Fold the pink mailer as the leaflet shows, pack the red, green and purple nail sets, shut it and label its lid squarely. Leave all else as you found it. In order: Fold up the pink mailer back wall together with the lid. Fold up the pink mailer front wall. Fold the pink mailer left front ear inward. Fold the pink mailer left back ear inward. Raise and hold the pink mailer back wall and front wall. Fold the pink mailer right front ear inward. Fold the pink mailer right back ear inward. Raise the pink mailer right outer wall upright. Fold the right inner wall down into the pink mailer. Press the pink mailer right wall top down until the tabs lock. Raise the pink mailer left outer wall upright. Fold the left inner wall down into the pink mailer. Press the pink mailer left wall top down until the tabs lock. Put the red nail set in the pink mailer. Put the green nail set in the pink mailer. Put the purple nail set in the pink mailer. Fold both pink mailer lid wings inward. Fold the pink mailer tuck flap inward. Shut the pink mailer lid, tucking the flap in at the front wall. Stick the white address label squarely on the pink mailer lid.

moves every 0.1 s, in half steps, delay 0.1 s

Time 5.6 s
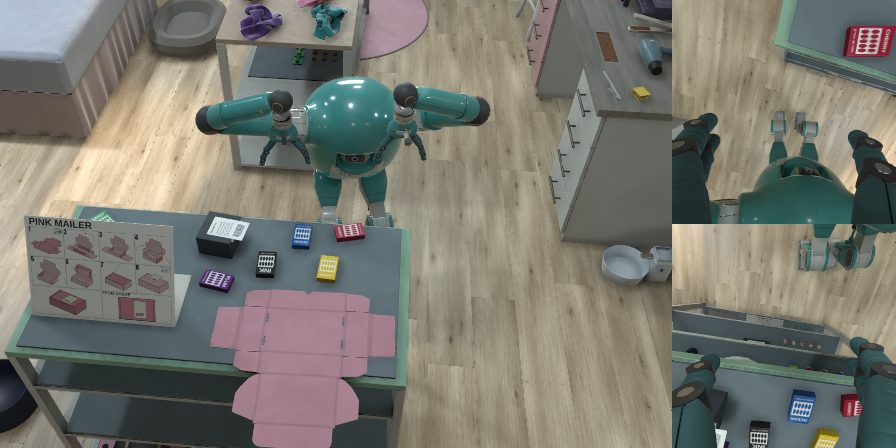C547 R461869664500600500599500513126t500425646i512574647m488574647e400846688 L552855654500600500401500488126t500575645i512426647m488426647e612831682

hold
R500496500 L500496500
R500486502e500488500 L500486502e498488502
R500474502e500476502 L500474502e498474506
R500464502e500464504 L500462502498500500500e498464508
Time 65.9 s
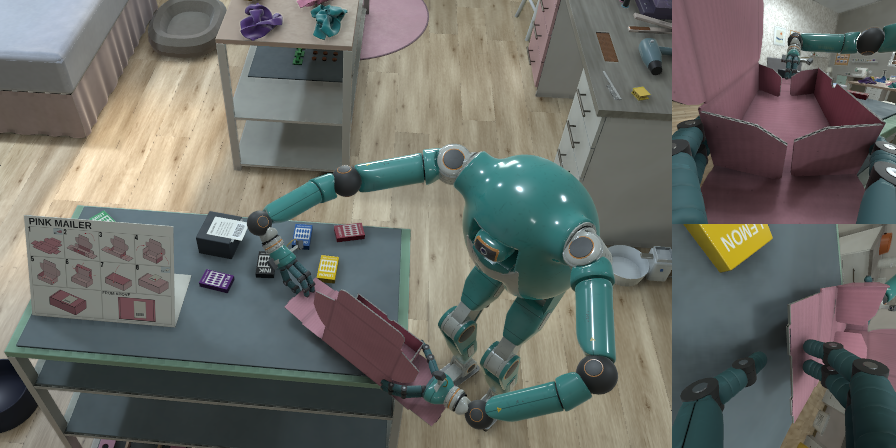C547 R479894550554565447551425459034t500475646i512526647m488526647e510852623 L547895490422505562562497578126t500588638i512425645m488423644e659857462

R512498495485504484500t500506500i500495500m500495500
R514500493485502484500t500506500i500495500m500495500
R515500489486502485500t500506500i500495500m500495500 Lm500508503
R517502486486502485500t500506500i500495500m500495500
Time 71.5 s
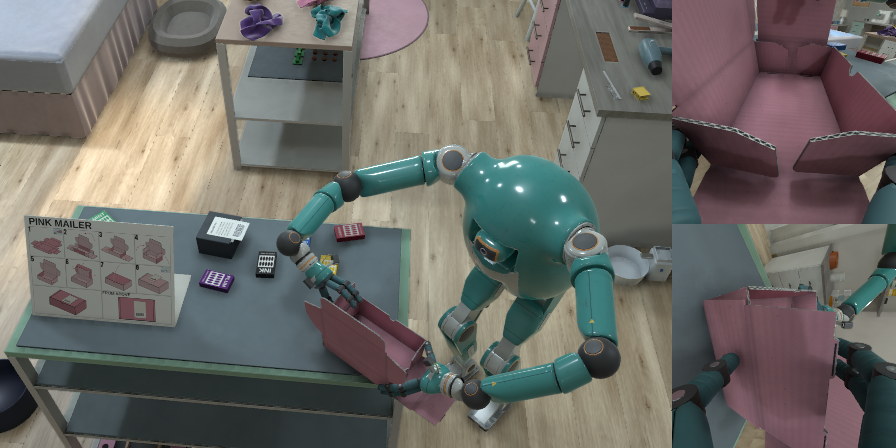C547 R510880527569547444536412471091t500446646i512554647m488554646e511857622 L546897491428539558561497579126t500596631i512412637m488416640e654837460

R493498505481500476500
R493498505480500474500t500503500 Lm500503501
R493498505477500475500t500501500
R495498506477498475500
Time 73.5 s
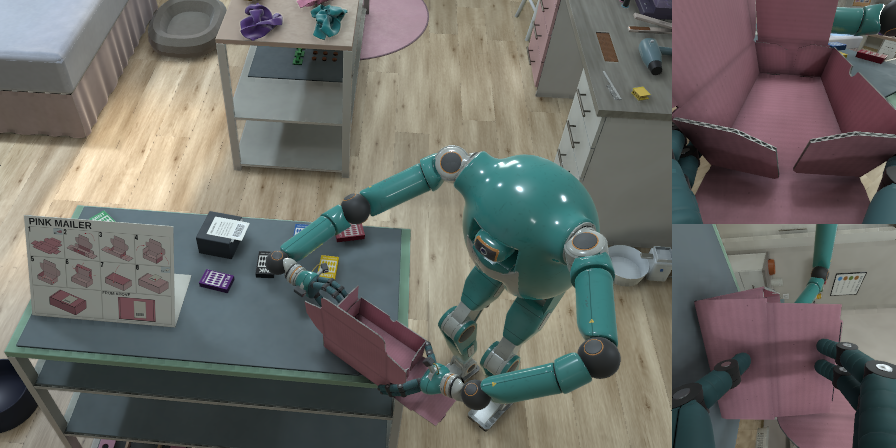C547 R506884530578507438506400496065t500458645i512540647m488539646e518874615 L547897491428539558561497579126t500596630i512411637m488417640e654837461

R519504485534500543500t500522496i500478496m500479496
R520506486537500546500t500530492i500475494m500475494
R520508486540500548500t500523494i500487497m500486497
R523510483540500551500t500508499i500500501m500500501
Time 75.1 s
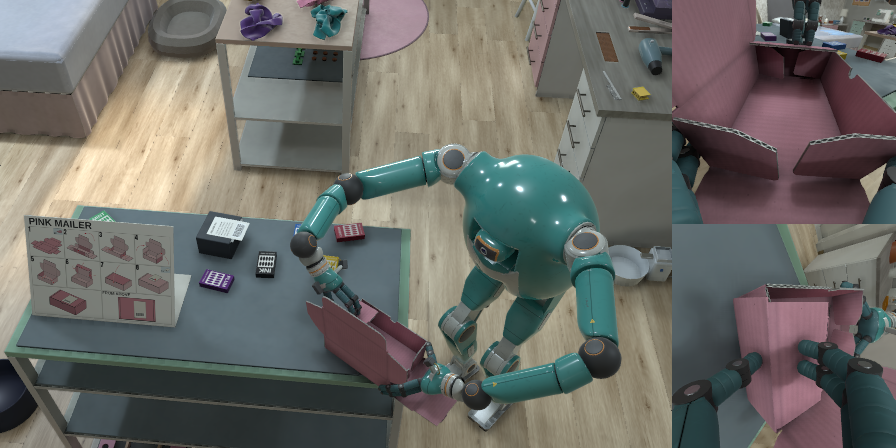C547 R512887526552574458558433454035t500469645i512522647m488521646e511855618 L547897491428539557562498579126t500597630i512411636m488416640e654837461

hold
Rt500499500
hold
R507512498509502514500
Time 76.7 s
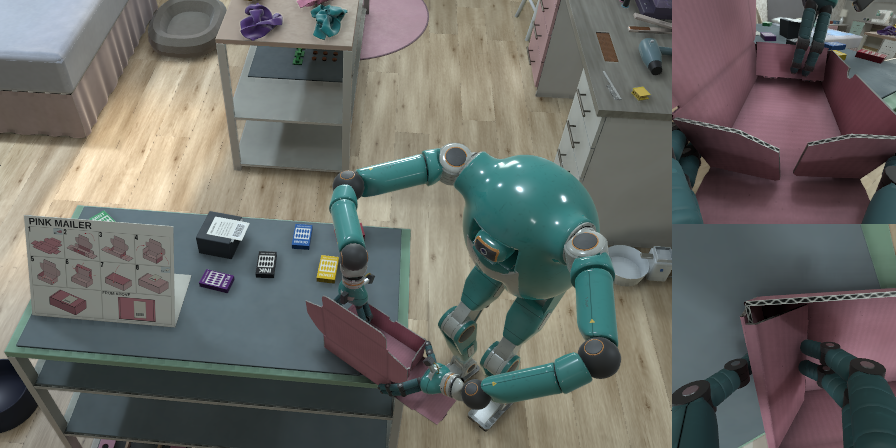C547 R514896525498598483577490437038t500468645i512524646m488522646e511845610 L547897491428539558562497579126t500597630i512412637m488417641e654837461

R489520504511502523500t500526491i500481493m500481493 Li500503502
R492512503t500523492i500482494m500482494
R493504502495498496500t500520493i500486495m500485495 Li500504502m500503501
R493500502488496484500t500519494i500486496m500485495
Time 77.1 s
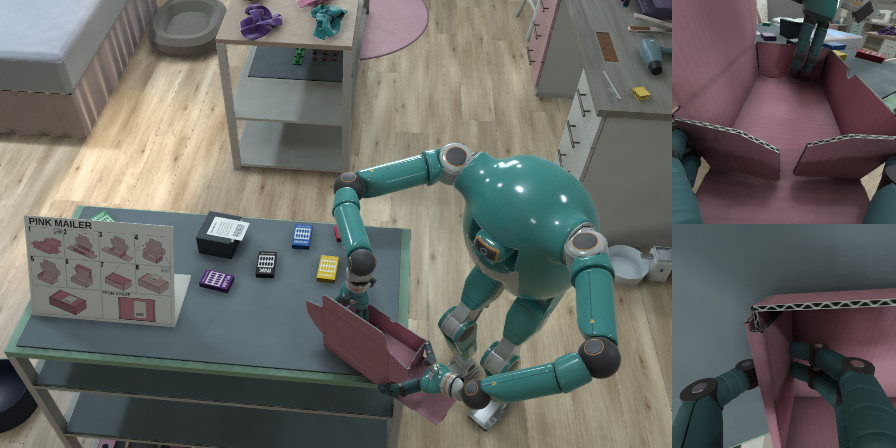C547 R511898527486598489577503436012t500482641i512511643m488510643e512844607 L547897491428539558561497579126t500596631i512413638m488417641e654837461

R495498503482496479500t500519493i500485495m500483493 Lm500502501
R493498505482496479500t500519492i500483493m500481491
R495500503488496487500t500520492i500480491m500478490 Li500502501
Ri500479490m500477489
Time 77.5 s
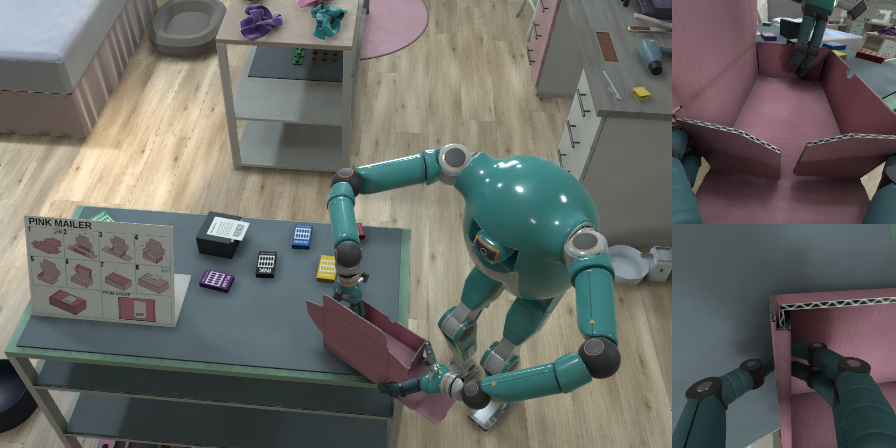C547 R510898527501597477578485439009t500485641i512512645m488511645e510847614 L546897491428539557561497579126t500596631i512414638m488418641e654837460

R500504497508502509500m500476488
R501508496520506523500
R501510496517506520500
R498510499508504509500
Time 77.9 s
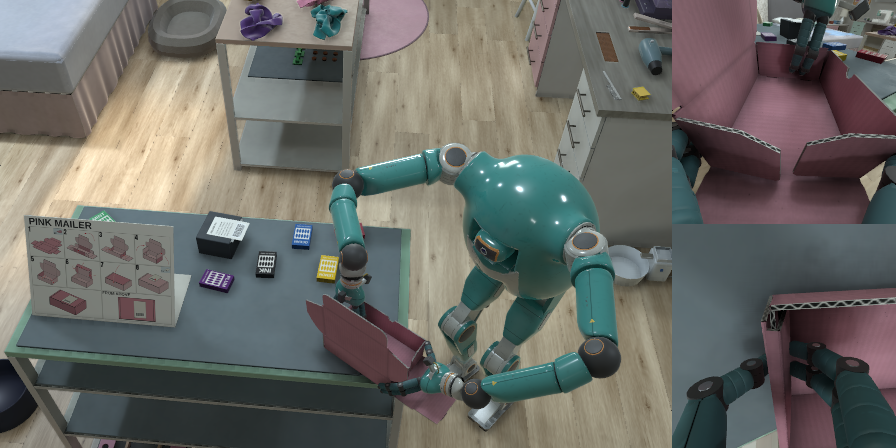C547 R511898527491598484578497437009t500484643i512511645m488510645e511846611 L547897491428539557561497579126t500596631i512414638m488418641e654837461

Rt500522489m500478488 Lm500502501
R497510500
hold
R497508500497500495500 Li500503502
R496504502492500488500
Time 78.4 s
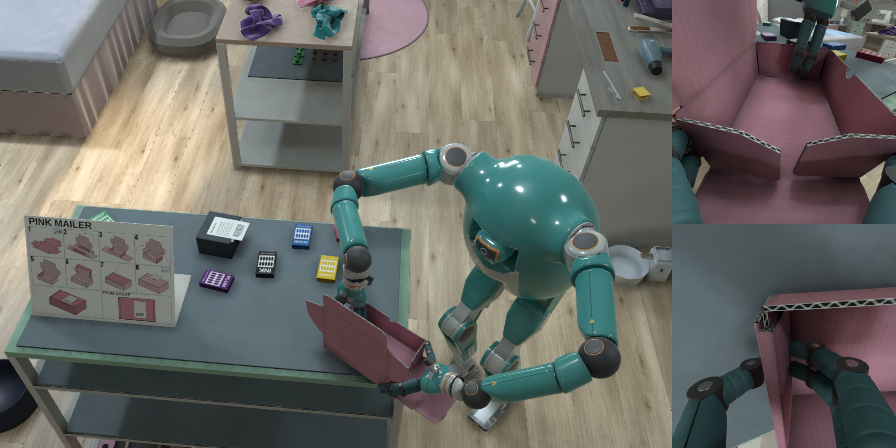C547 R511898527489598486577499436009t500484643i512510645m488510645e511845610 L547897491428539557561497579126t500596631i512414638m488418641e654837461

R495502503489500485500
R496502502488500484500
R496500502491500486500t500521491m500477488
hold
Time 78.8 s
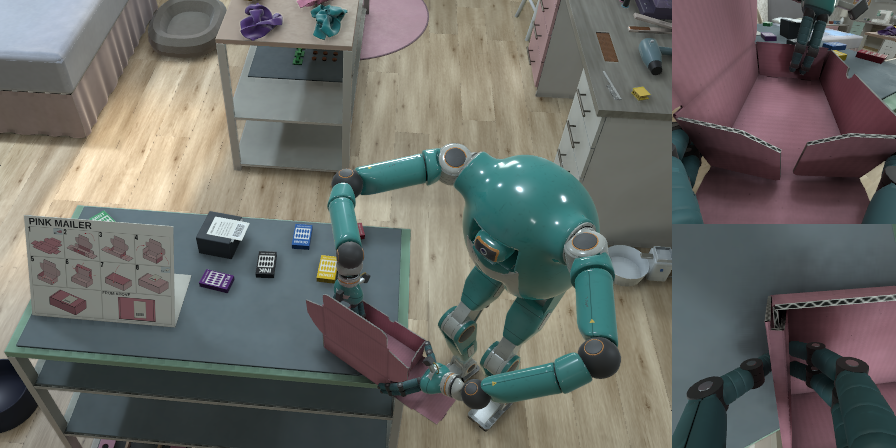C547 R510898527499598478577487437009t500485642i512511645m488510646e511847614 L546897491428539557561497579126t500596631i512414639m488418641e654837460

hold
Rt500520491i500479489m500476486
hold
hold
R497500497506498502500t500513495i500486494m500483492
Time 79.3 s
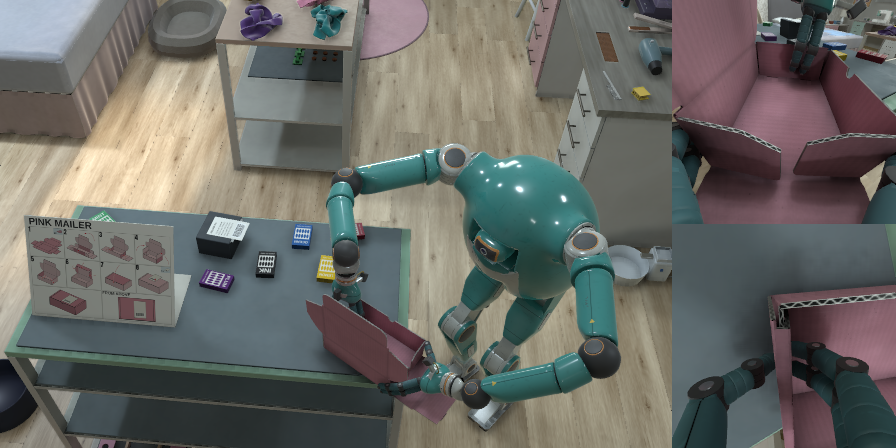C547 R510898527501597477576484437009t500485642i512511645m488511646e510848615 L546897491428539557561497579126t500596631i512414639m488418641e654837461

R498500496515496508500t500503499i500497499m500496499
R501502496524500521500t500499500i500501500m500501500e510476453 Lt500498502m500502501
R502506494531504535500t500498500i500502500m500503500 Lt500497502i500504502m500503502
R505510494532506539500 Li500505502m500504502
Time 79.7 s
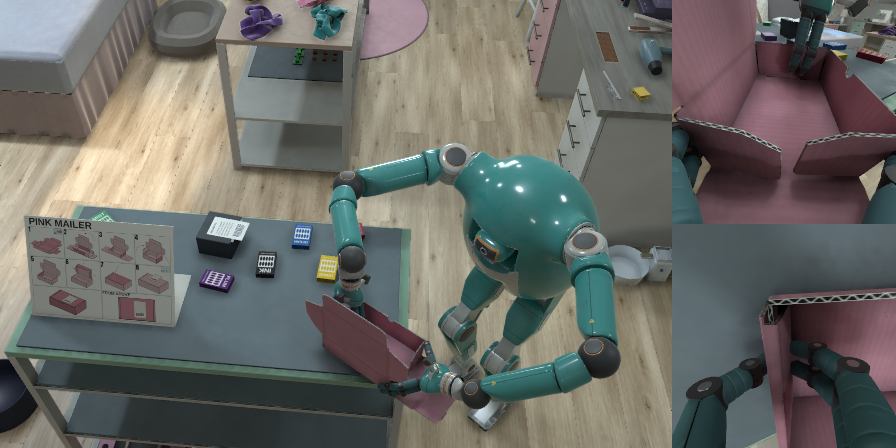C547 R510898527491599490578501437013t500482643i512513646m488513646e512845609 L546897491428539557561497579126t500595631i512414639m488418641e654837461

R504510495528508535500i500501499 Lt500496503i500505503m500505503
R501506498517504523500t500501499i500500499 Lt500496503m500505502
hold
Rt500502499 Lt500497502i500501501m500503501
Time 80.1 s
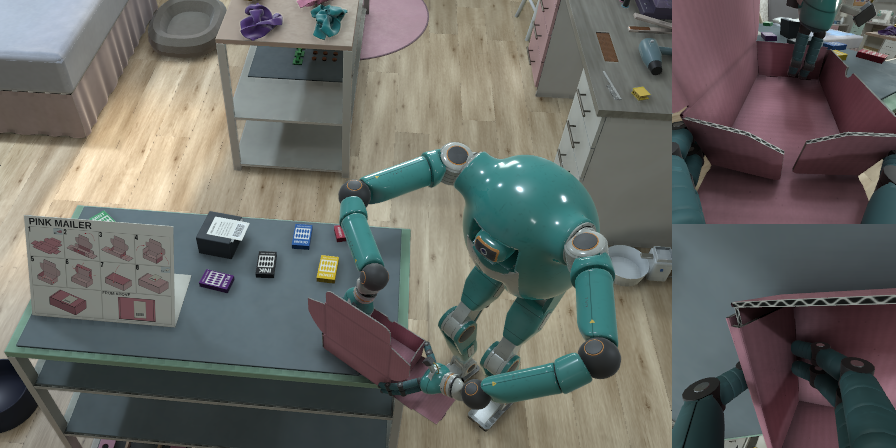C547 R510899526470595507573527437017t500480643i512515645m488515646e516842597 L547897491428539557561497579126t500594632i512417640m488420642e654837461

Rt500503499i500499500 Lt500498502i500499500m500501501
Rt500500501m500497499 Lt500499501i500499499m500499500
Rt500511497i500490497m500488496 Li500499499m500499499
Rt500522491i500482493m500480491 Li500499499m500499499
Rt500525488i500480491m500478490 Li500498499
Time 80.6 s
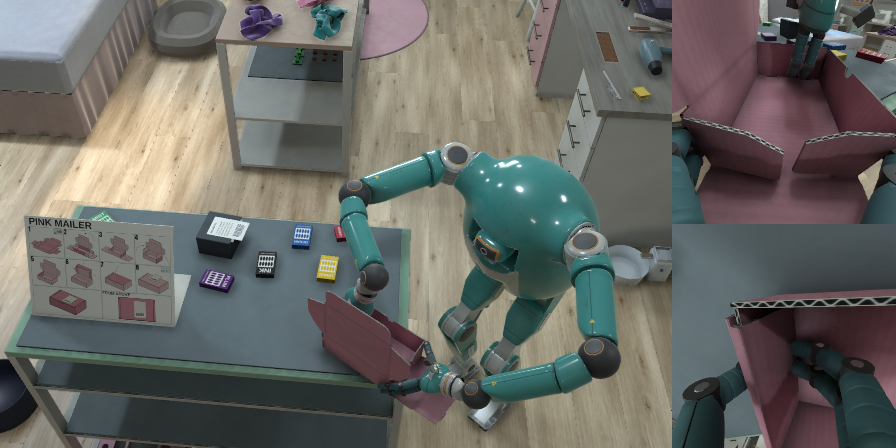C547 R510899526470595506573527437016t500481643i512514645m488513646e516842596 L546897491428539557561497579126t500595632i512415640m488418642e654837461

Rt500526487i500480491m500478490 Lm500499500
hold
R500500500 Li500501501
R499500502498500499500 Li500501501
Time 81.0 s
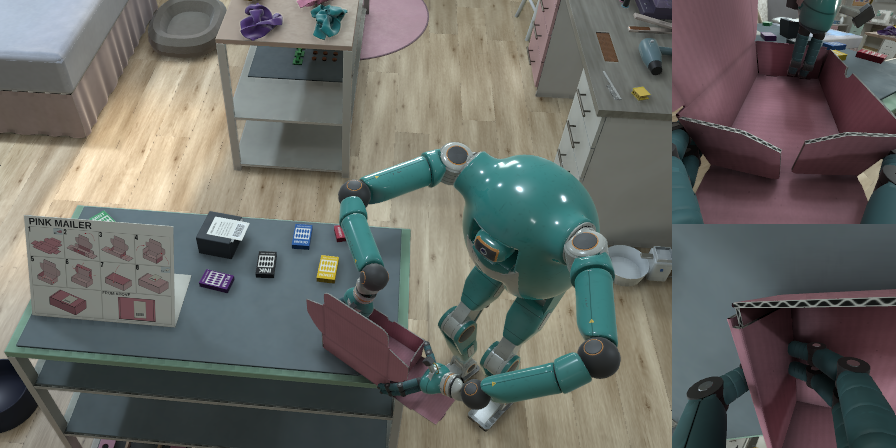C547 R510899527470595506573527437010t500484643i512511645m488510645e516842597 L546897491428539558561497579126t500595632i512413638m488416641e654837461

R499500502498500496500
R499500502495500493500 Lt500499500m500500499
R496500502494500492500 Li500501500
R497500503492498491500
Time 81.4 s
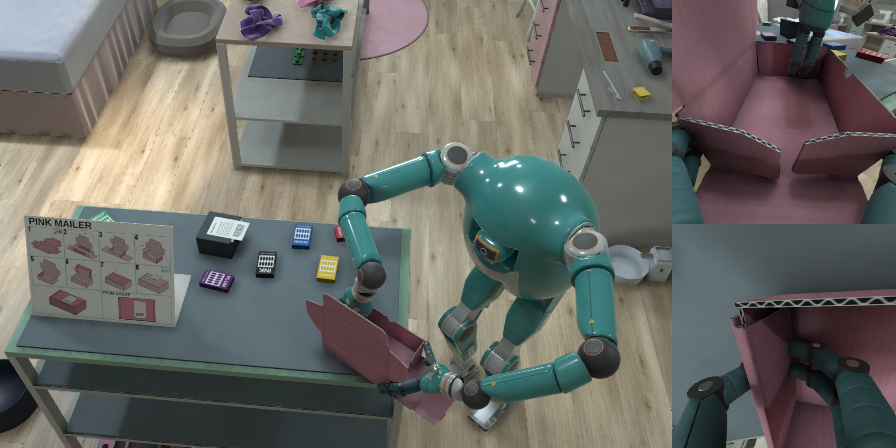C547 R510899527473596504574523436010t500484643i512511645m488511646e515842598 L546897491428539558561497579126t500595632i512413639m488416641e654837461

R497500503492498491500 Lt500499501i500502501m500500501
Lt500497502i500505503m500503502
R500500500498500499500 Lt500494505i500509505m500507504
Lt500492505i500510505m500509504
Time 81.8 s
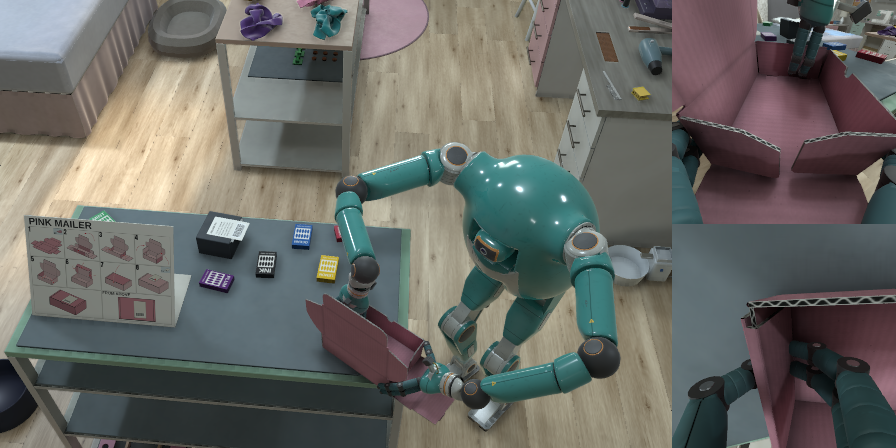C547 R509899527479598499575516436009t500485642i512511645m488511646e514843602 L546897491428539557561497579126t500594632i512414639m488417641e654837461

Lt500495503i500506503m500505502
Lt500498501i500502501m500503501
Lt500499501i500501500m500501501
R500500500498500499500 Lt500499501i500501500m500501501
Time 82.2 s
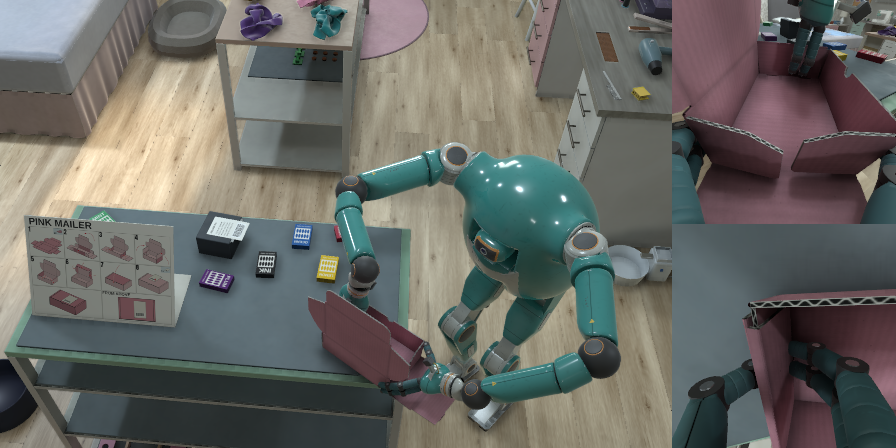C547 R509899527479598499575516436008t500486642i512511645m488511646e514843602 L546897491428539557561497579126t500593633i512418641m488419642e654837461

R498500499497500495500 Li500501500m500501500
R500500500492500491500 Lt500500499i500499500m500500499
R499498502489500488500 Lt500502498i500498499m500499498
R499496502488500484500t500521489i500480490m500478489 Li500498499m500498499
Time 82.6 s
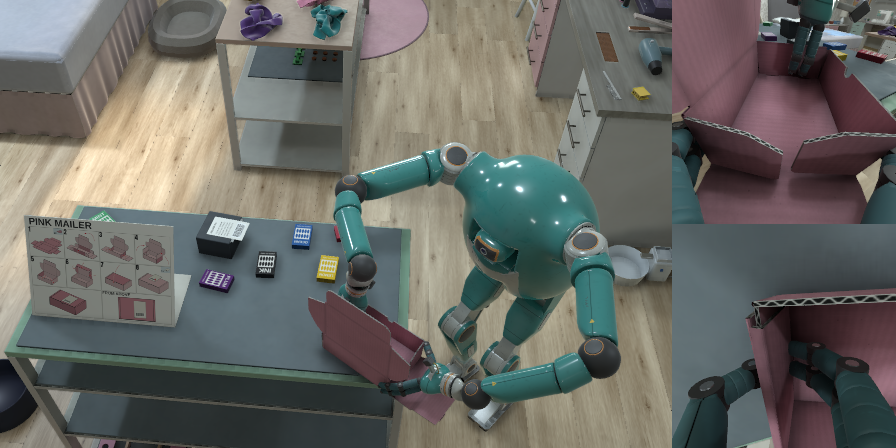C547 R509899527483598496576511436007t500486642i512511645m488511646e513844604 L547897491428539557561497579126t500594632i512417640m488418641e654837461

R499496502486500483500 Lm500498499
R496496502486500483500t500520490i500478489m500476487
R496498502489500485500
R497498500492500491500
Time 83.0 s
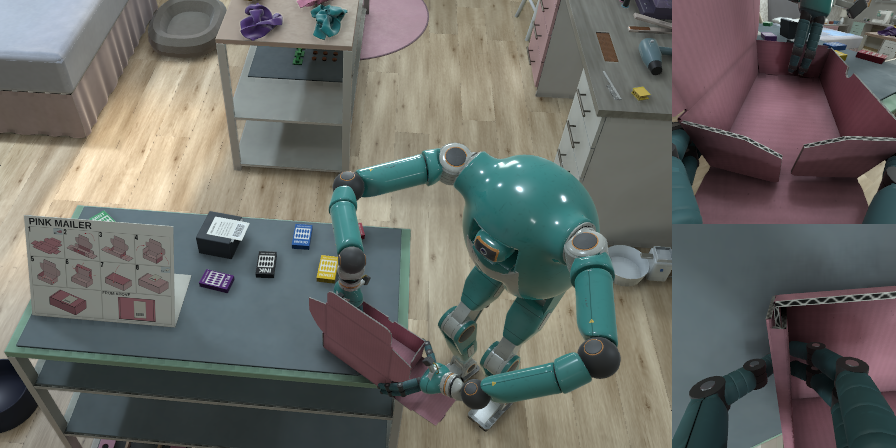C547 R509898527495599486576495436005t500489641i512511645m488511646e511845610 L546897491428539557561497579126t500595631i512414639m488416640e654837461

Rt500518492m500475487
hold
hold
R503506500509500511500
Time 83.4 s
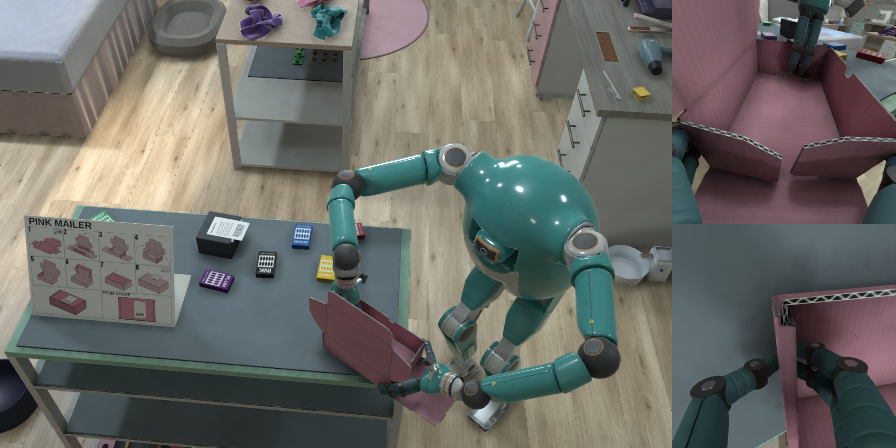C547 R509898527499599483576490436005t500489641i512511646m488511647e511846612 L546897491428539557561497579126t500596631i512414639m488416640e654837461

R504512498519500524500 Li500501500
R505514494523500528500 Lt500498501
R504516495522502527500e514486454
R501516498514502517500 Lt500497502
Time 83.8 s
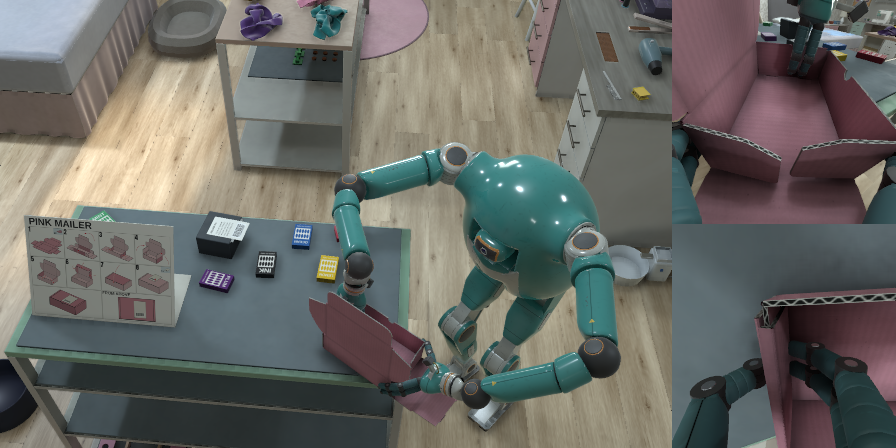C547 R510899527483598496576510436006t500487642i512510645m488510646e513844605 L546897491428539557561497579126t500595631i512415639m488416640e654837461

R499516502t500521489m500477488 Lt500497503
R497516503503500500500 Lt500498502i500501501
Lt500498502
R499514502503500500500t500517492i500485493m500483492 Lt500502499i500497498m500496497
R498506499t500506498i500495498m500494498 Lt500505497i500489494m500488493
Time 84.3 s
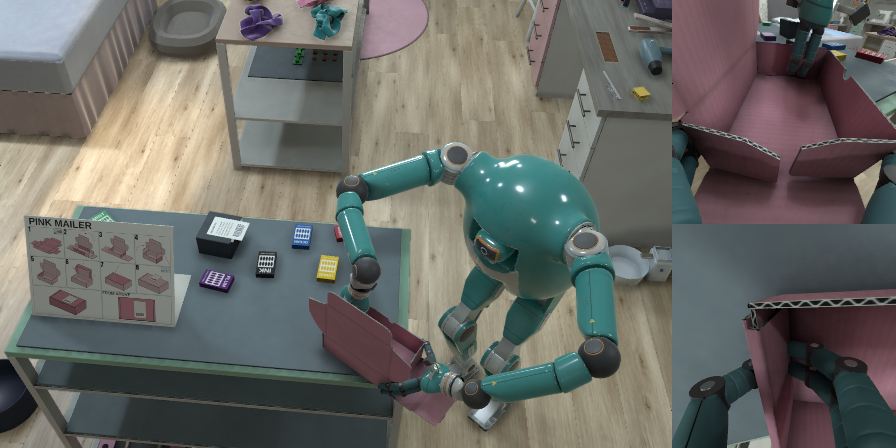C547 R510899527478598499575517436006t500486642i512509645m488509646e514843601 L547897491428539558561497579126t500593633i512414638m488416640e654837461

R498498499505502504500t500499500i500501500m500501500 Lt500506496i500487492m500488493
R500498497509502511500t500499500i500502500m500502500 Lt500505496i500491495
R500498497514504515500 Lt500501498m500496497
R501500496518504516500 Lt500499500
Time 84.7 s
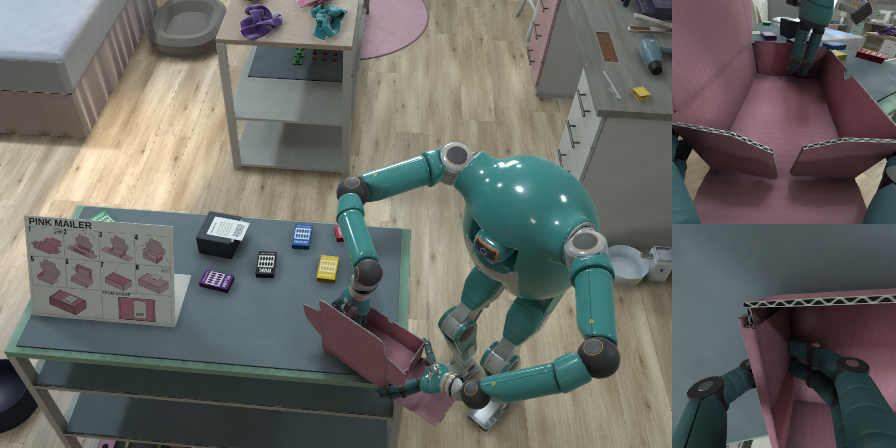C547 R510899526474597503574522437011t500484643i512511645m488511646e515842599 L546897491428539558561497579126t500599629i512402632m488405633e654837461

R503502497521502516500 Li500501500
R501502498515502510500
Rt500502499i500499500
hold
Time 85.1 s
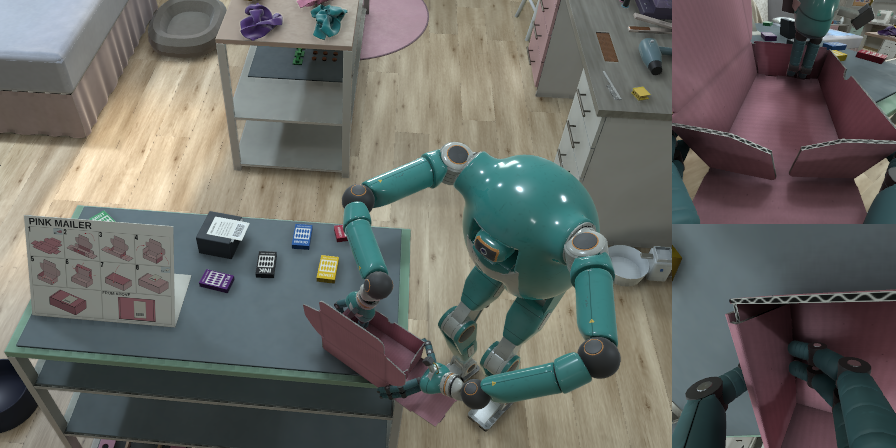C547 R510899526465592516570537439012t500482643i512512645m488512646e518841591 L546897491428539557561497579126t500598629i512403632m488404632e654837461

Rm500499500
Rt500503498
Rt500501500m500497499
R500502500t500512496i500491496m500489495
R500504500t500522490i500482492m500481491
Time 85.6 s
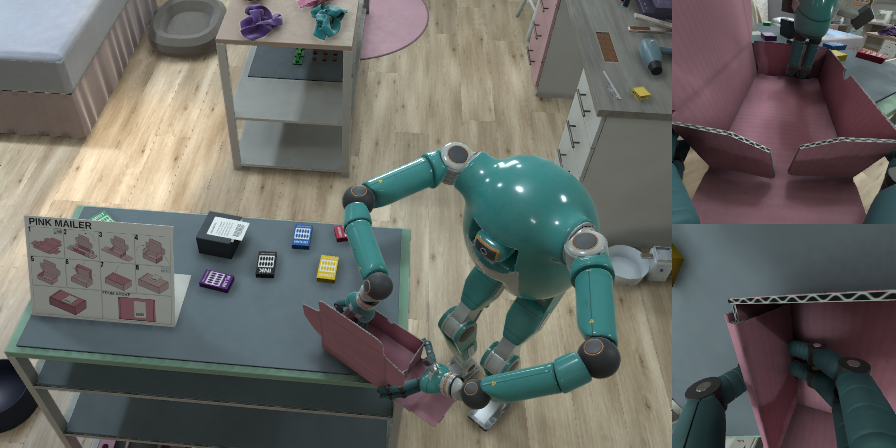C547 R510899526465592516570537439012t500482643i512512645m488511646e519841591 L546897491428539557561497579126t500598629i512404632m488404632e654837461

R500504500498500499500t500526487i500481491m500479490
R500504500497500497500i500481492
R499502502497500495500t500525487
R499502502495500493500t500525487
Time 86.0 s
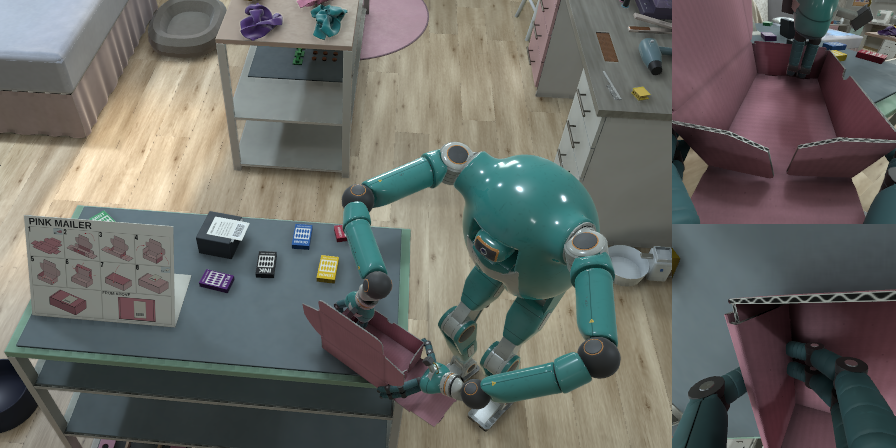C547 R510899526466593514570535438007t500485643i512509644m488509645e518841591 L546897491428539557561497579126t500598629i512404632m488404632e654837461

R499502502491500489500i500482491
R497502503488500484500
R497502503488500484500
R499502502489500485500
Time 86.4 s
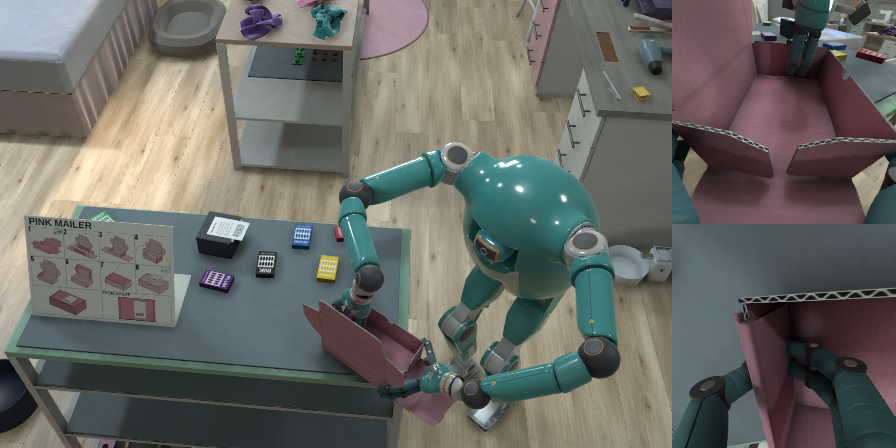C547 R509899527475597507573523436006t500486643i512509645m488509645e516842596 L546897491428539557561497579126t500598629i512404632m488404632e654837461

hold
Rt500522488i500481490m500479489
hold
hold
R500502500492498491500
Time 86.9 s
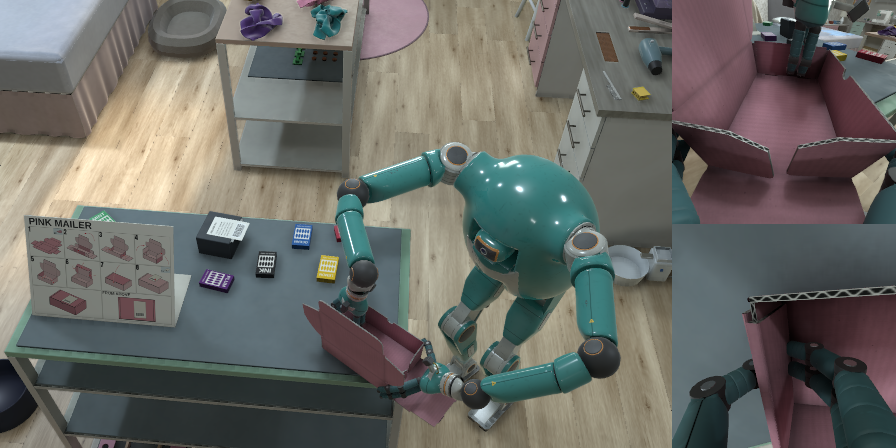C547 R509899527480598504574518435005t500487642i512509645m488509645e515843599 L546897491428539557561497579126t500598629i512404632m488404632e654837461

R499502502485498481500
R497504503481500476500
R499502502481500476500
R500502500t500520491
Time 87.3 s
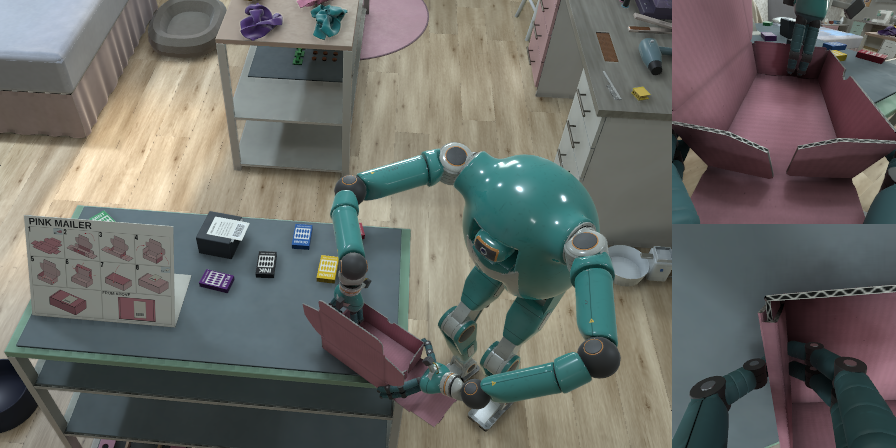C547 R509899527493600493575500434004t500488641i512509645m488510646e513845604 L546897491428539557561497579126t500598629i512404632m488404632e654837461

R501502498498500499500i500480490m500478489
R503504497511500515500i500480489 Li500498499
R504506495520500526500m500478488
R504506495515500519500 Li500498499
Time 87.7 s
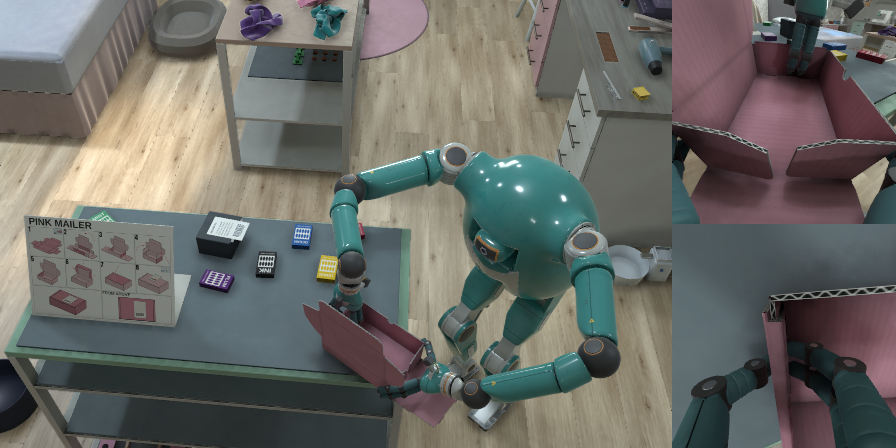C547 R509899527490599495576504435003t500488642i512509645m488509646e513845605 L546897491428539557561497579126t500598629i512403632m488404632e654837461

hold
Li500501500
hold
R500506500502500501500t500516492i500485493m500484492
R501506498505500504500t500506498i500495498m500494498
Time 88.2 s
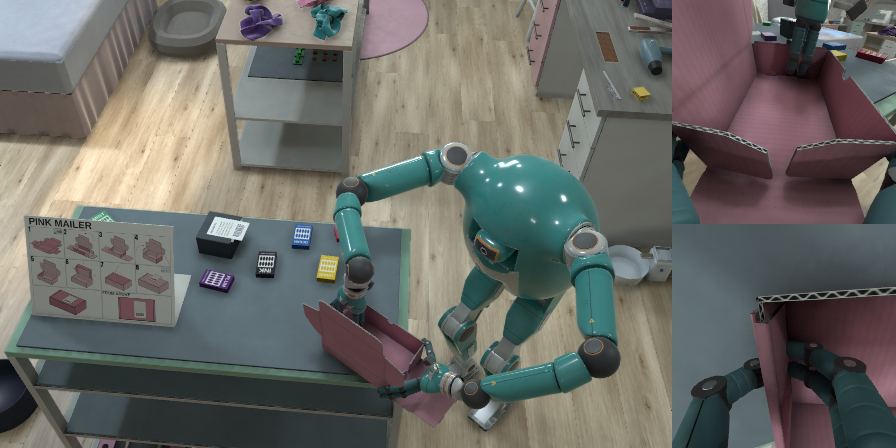C547 R509899527485599500575511435004t500488642i512508645m488508645e514844601 L546897491428539557561497579126t500598629i512403632m488404632e654837461

R501508498506500508500t500499500i500501500m500501500 Li500498499
R500506500505500504500t500498500i500502500m500502500
R499498502498500496500t500498500i500504500m500504500e498492506 Li500498499
R499470502494500492500t500497500i500504500m500504500
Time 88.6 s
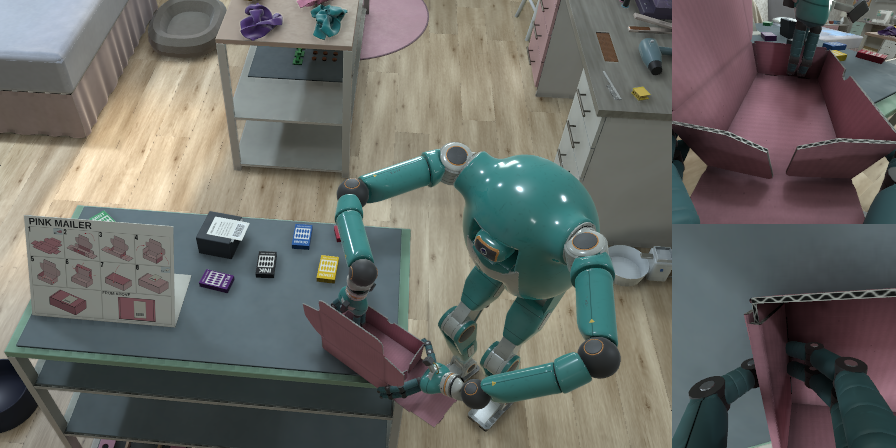C547 R509899527481598502575516435008t500485643i512510645m488510646e514844600 L546897491428539557561497579126t500598629i512402632m488404632e654837461

R499438502492500491500t500491501i500512501m500512500
R499424502491500489500t500492502m500511501
R493428502492500488500t500495502m500508501 Li500501500
R472446502498498487500i500504501
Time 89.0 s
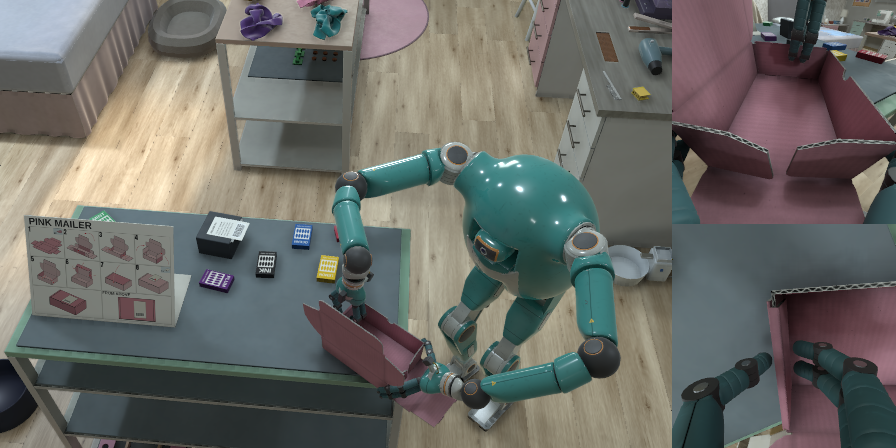C547 R509889527488599497576507435024t500478644i512519646m488519646e513839603 L546897491428539557561497579126t500598629i512402631m488404632e654837461

R453464502501494487500
R465484501m500501500
Li500498499
hold
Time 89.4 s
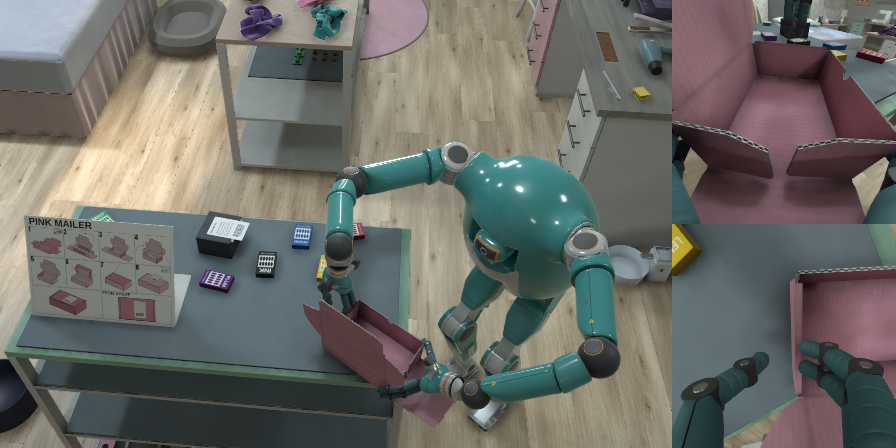C547 R502880527497600495577499437029t500476645i512523647m488522647e513835603 L546897491428539557561497579126t500598629i512404633m488404632e654837461

hold
R502512501
R500522503501502498500
R500524503
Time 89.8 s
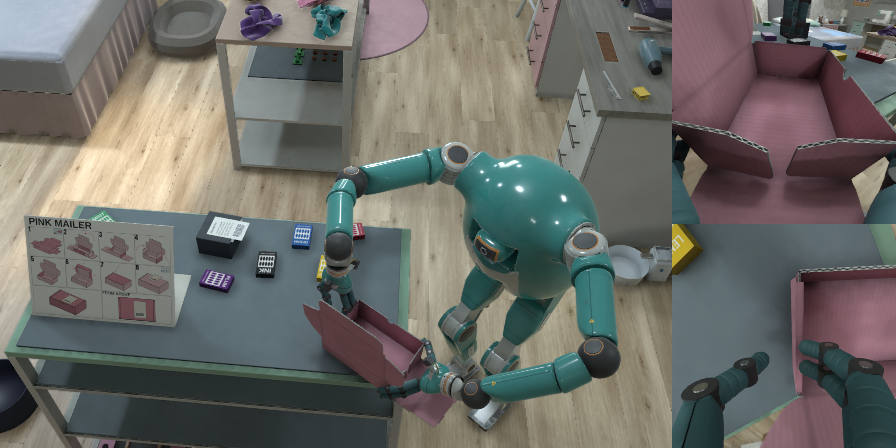C547 R502881527496600495577500437029t500476645i512523647m488523647e513836603 L546897491428539557561497579126t500598629i512402631m488404632e654837461

R501520498500500500500
R501518498
R500524500
Ri500503502
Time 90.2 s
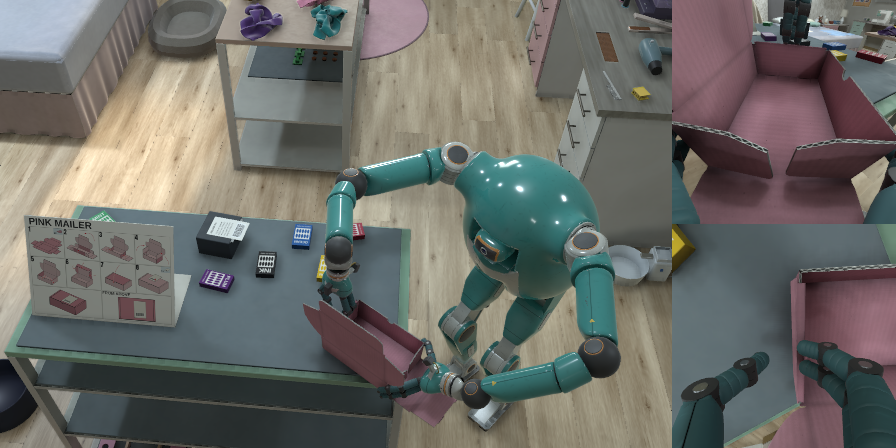C547 R503884527497600495577499436028t500476645i512521645m488523647e513837603 L547897491428539557561497579126t500598629i512402631m488404632e654837461

R499520502
Ri500506504
hold
R497520503i500508505
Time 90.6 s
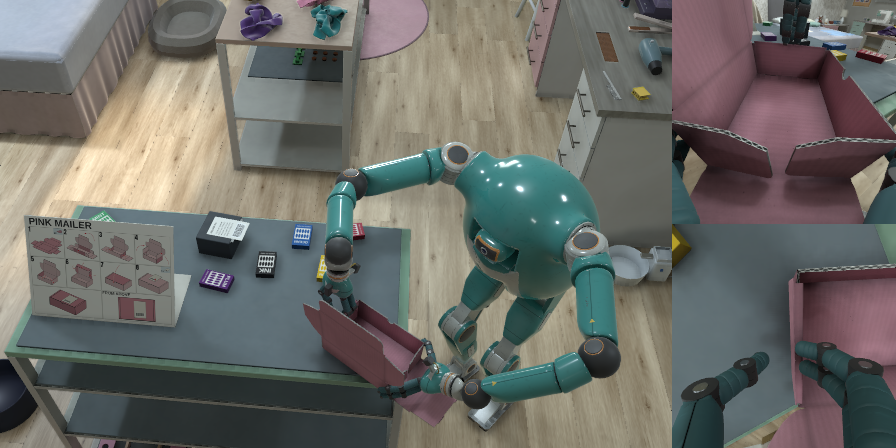C547 R503885527498600495577498436027t500476645i512519644m488523647e513838603 L547897491428539557561497579126t500598629i512402631m488404632e654837461

R497528503i500509505
R499538502i500510506
Ri500511506
Ri500513507
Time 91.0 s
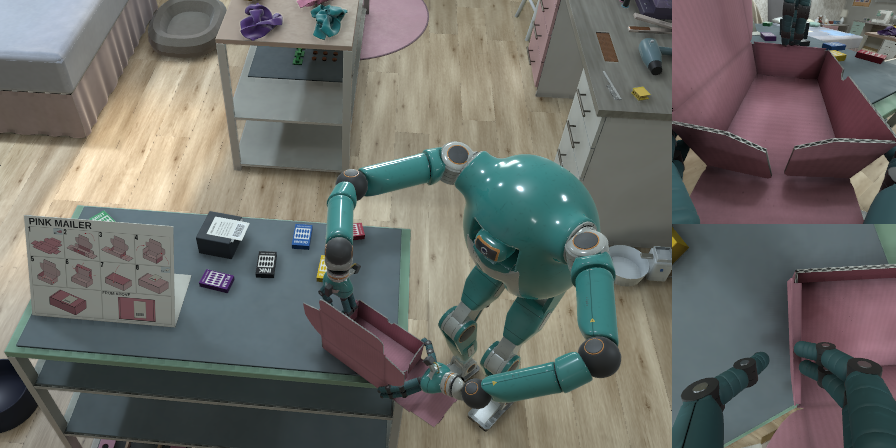C547 R503885527498600494577498436027t500476645i512517643m488523647e513838603 L547897492428539557561497579126t500598629i512402631m488404632e654837461

Ri500515507
Ri500516508
Ri500518508
R495536503i500519508
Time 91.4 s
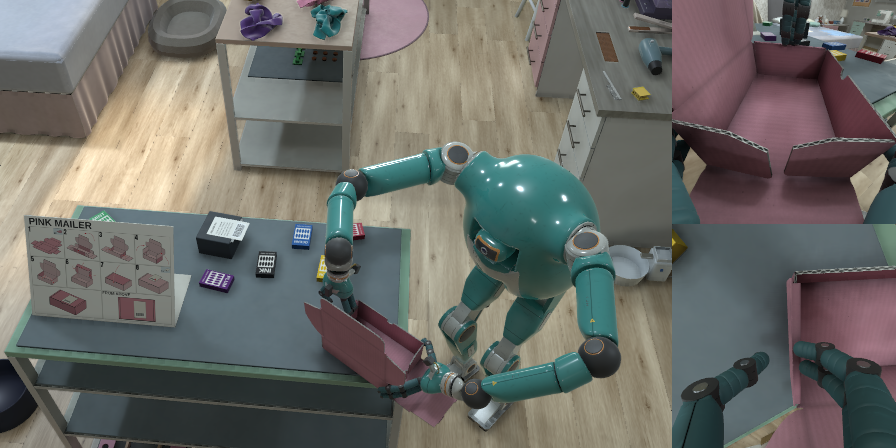C547 R503885527498600494577498436027t500476645i512518644m488523647e513838603 L547897492428539557561497579126t500598629i512402631m488404632e654837461

Ri500520508
R495534503i500521508
R495526503 L500500494
R495518506i500521507 L508498488e506488500
R497518503 L523498477e515484498
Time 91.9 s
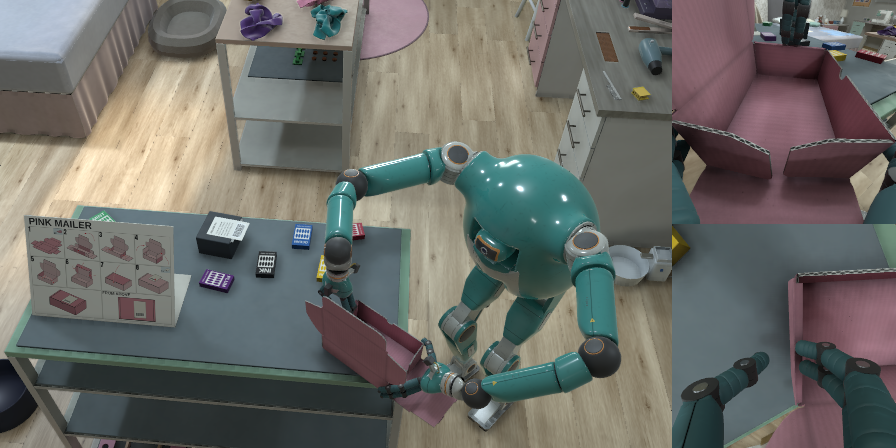C547 R503884527499600495577498436028t500476645i512520646m488523647e513838603 L547897491428539557561497579126t500598629i512402631m488404632e654837461

R500514500i500519504e499498502 L536496468e530484497
R500490500i500518504 L551498457e541488496
R500466500 L552494453
R500464500i500495498 L535498469
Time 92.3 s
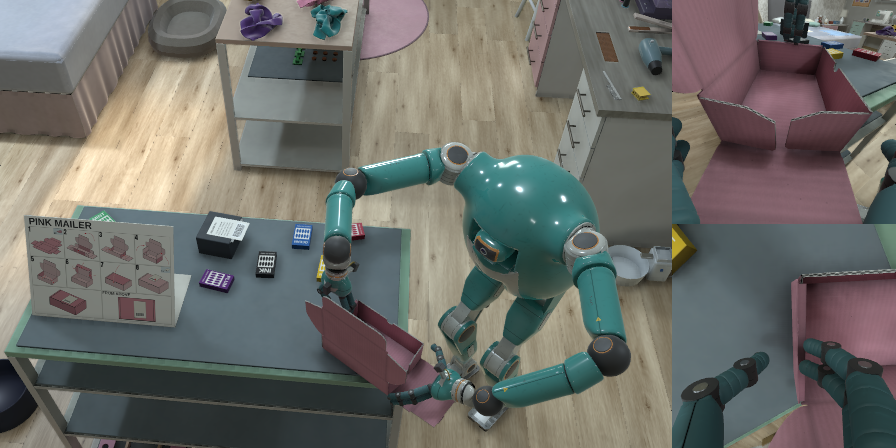C547 R502883528498600496577499436035t500476645i512534651m488523647e513837603 L554896485428539557561497579126t500598629i512402631m488404632e660834460

R499484502i500486496 L514500491
Ri500486495
Ri500492497
hold
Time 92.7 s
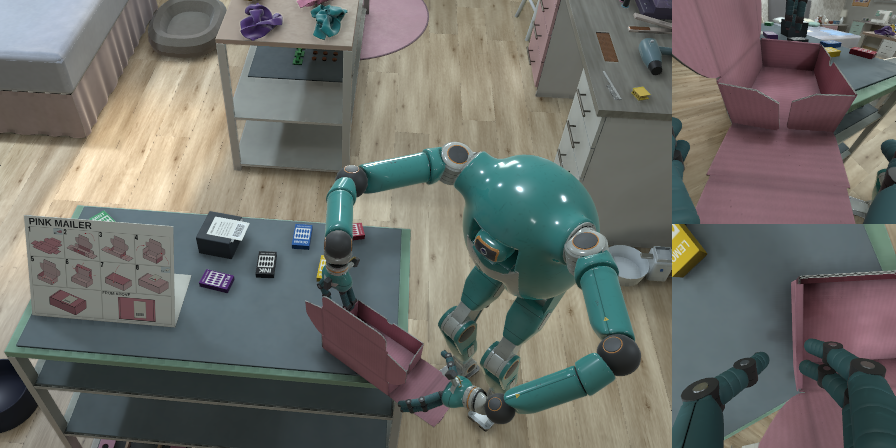C547 R502879528497600496577500436031t500476645i512527648m488523647e513834603 L559895481428539557561497579126t500598629i512402631m488404632e664833460

hold
Ri500499500 Lt500499501i500501501m500499500
Lt500494506i500507505m500505504
Lt500486512i500515511m500514510
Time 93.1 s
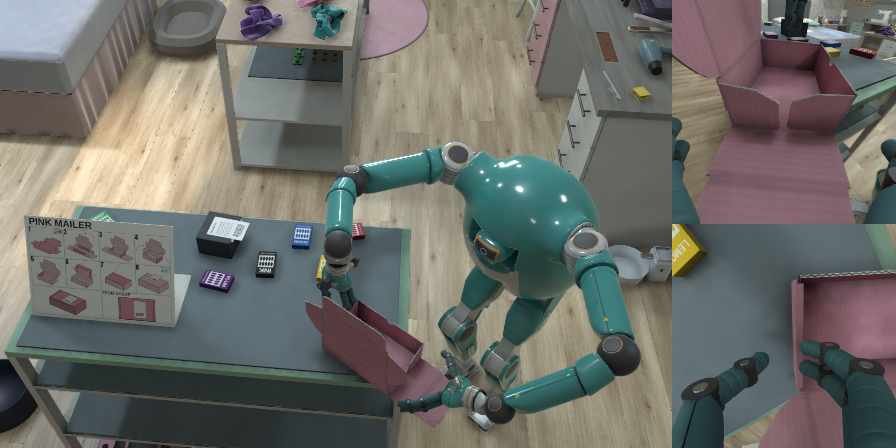C547 R502879528497600496577500436030t500476645i512524647m488523647e513834603 L559895481428539557561497579126t500598629i512402632m488403632e664833460

Lt500481514i500521513m500520513
Lt500482511i500518511m500518511
Lt500489506
hold
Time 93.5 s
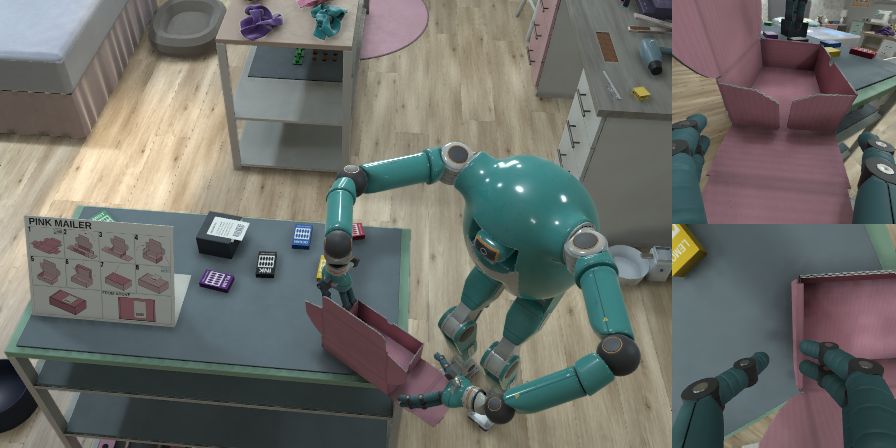C547 R502879528497600496577500436030t500476645i512523647m488523647e513834603 L559896481428539557561497579126t500580643i512420644m488420644e664833460

hold
Li500501500
R514502483501500498500 L519500487503502505500t500491500i500509500m500509500
R536502452503500497500 L550496464507504517500t500488500i500512500m500512500
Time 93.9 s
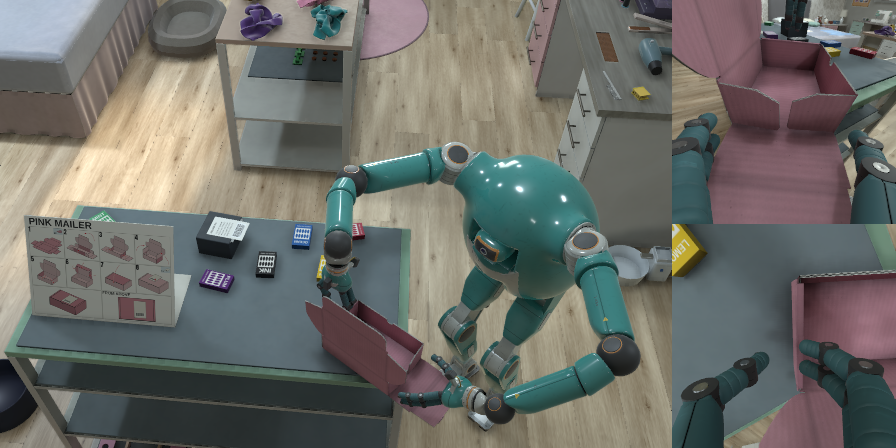C547 R502879528497600496577500436030t500476645i512523647m488523647e513834603 L559896481428539557561497579126t500575645i512426647m488426647e664833460

R555500428504500495500 L571496446501506530500t500489500i500511500m500511500
R560498422504500495500 L576498444487510542500t500491499i500510499m500510499
R549516434501500496500 L565500456475510547500t500493500i500509500m500509500
R534544452500500497500 L553502467468510549500t500494500i500504500m500504500
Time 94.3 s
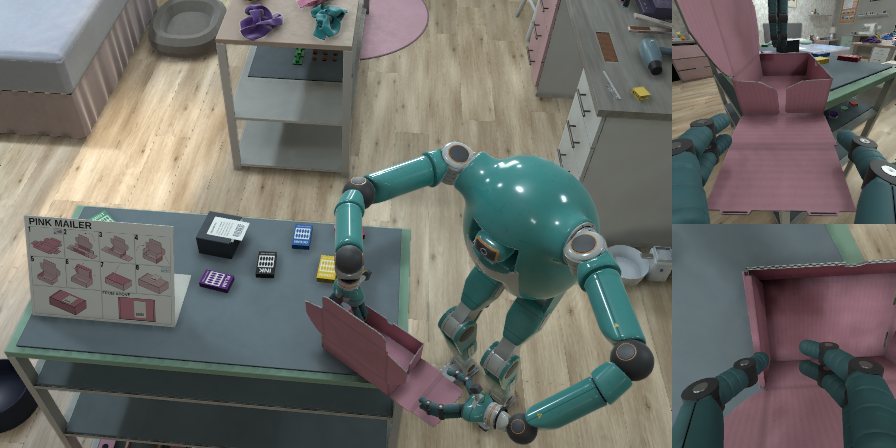C547 R512879515500600498577499436030t500476645i512523647m488523647e520834589 L572894471425525561564511576105t500562646i512440647m488439647e674838460

R519570472 L545504473464510548500t500498500m500500499
R508584488e504538493 L541506475462510549500t500496501i500507500m500507500
R501580498500500500500e499536504 L533508478461508548500t500501500i500502500m500502500
R500566500e500532503 L526508485461508545500t500496500i500504500m500505500
